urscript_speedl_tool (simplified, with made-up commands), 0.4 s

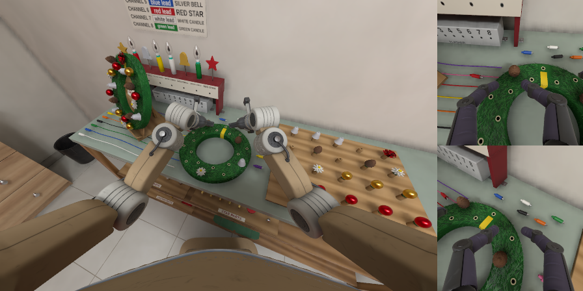R 97 442 487, -14 72 68, 98 0 20, 39, tips 0 -28 146, 0 27 146. L -73 442 499, 16 71 69, 98 0 -22, 39, tips 0 28 146, 0 -28 147. Base. Head 0 50. Camera 541, 0 77 64, 100 0 0

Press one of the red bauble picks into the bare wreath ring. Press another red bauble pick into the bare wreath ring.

right: speedl(in_tool([0.034, 0.017, 0.035, -0.02, -0.02, 0.03]), a=5)
right: rq_move(177)
right: set_thumb([0.000, 0.000, 0.000])
right: set_index([0.000, 0.000, 0.000])
left: speedl(in_tool([-0.039, -0.015, -0.038, 0.01, 0.00, 0.02]), a=5)
left: rq_move(177)
left: set_thumb([0.000, 0.000, 0.000])
left: set_index([0.000, 0.000, 0.000])
set_base([0.000, 0.000, 0.000])
set_head([0.00, 0.00])
